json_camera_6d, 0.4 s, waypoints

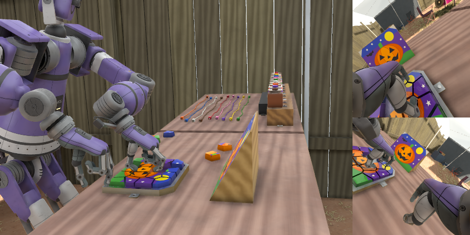R -193 152 889, 6 98 20, 100 -7 4, 23, tips 15 21 124, 15 73 126, 7 44 74, -10 40 66. L -88 158 1079, 5 98 19, -97 0 26, 30, tips 16 -15 108, 16 -78 108, 6 -43 71, -10 -41 63. Base. Camera 1252, -6 -98 -20
{"right": {"position": [-0.193, 0.152, 0.889], "rotation": [-0.056, -0.196, 0.979, 0.997, -0.068, 0.044], "gripper": 0.023, "thumb": [0.015, 0.021, 0.124], "index": [0.015, 0.073, 0.126], "middle": [0.007, 0.044, 0.074], "ring": [-0.010, 0.040, 0.066]}, "left": {"position": [-0.088, 0.158, 1.079], "rotation": [-0.254, 0.202, -0.946, -0.966, 0.002, 0.260], "gripper": 0.030, "thumb": [0.016, -0.015, 0.108], "index": [0.016, -0.078, 0.108], "middle": [0.006, -0.043, 0.071], "ring": [-0.010, -0.041, 0.063]}, "base": [0.000, 0.000, 0.000]}

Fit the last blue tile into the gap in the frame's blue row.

{"right": {"position": [-0.193, 0.151, 0.889], "rotation": [-0.056, -0.195, 0.979, 0.997, -0.067, 0.044], "gripper": 0.024, "thumb": [0.015, 0.021, 0.124], "index": [0.015, 0.074, 0.126], "middle": [0.007, 0.044, 0.074], "ring": [-0.010, 0.040, 0.066]}, "left": {"position": [-0.072, 0.117, 1.238], "rotation": [-0.284, 0.202, -0.937, -0.957, 0.000, 0.290], "gripper": 0.030, "thumb": [0.016, -0.016, 0.108], "index": [0.016, -0.078, 0.108], "middle": [0.006, -0.043, 0.074], "ring": [-0.010, -0.040, 0.066]}, "base": [0.000, 0.000, 0.000]}
